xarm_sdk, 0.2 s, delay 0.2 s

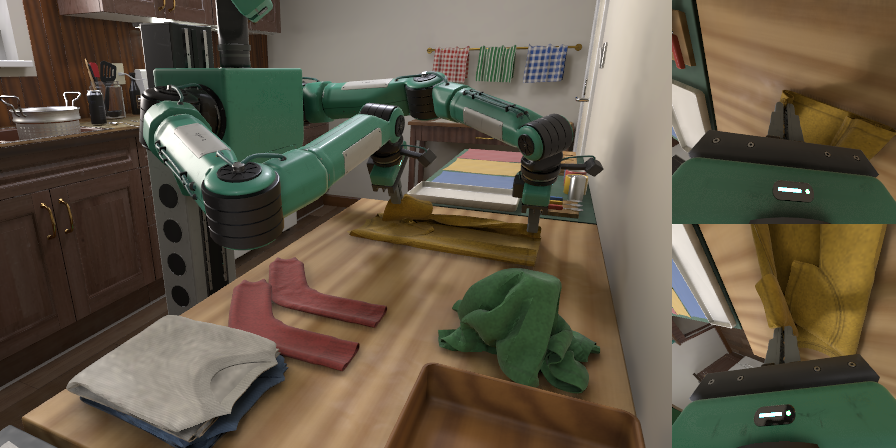R 465 10 82, 0 56 -83, 0 -83 -56, 3. L 750 53 42, 0 39 -92, 1 -92 -39, 3. Base. Camera 775 -951 352, -41 86 -32, 90 43 -1
right.set_servo_cartesian([464.7, 9.8, 81.8, -146.0, 0.2, -0.2])
right.set_gripper_position(25)
left.set_servo_cartesian([749.9, 53.2, 41.8, -156.9, 0.1, 0.4])
left.set_gripper_position(26)
base.move(0.0, 0.0, 0.0)

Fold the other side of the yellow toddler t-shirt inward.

right.set_servo_cartesian([464.7, -13.1, 61.5, -142.8, 0.2, -0.2])
right.set_gripper_position(22)
left.set_servo_cartesian([749.2, 43.5, 34.8, -153.0, 0.0, 0.5])
left.set_gripper_position(11)
base.move(-0.1, 0.0, 0.0)
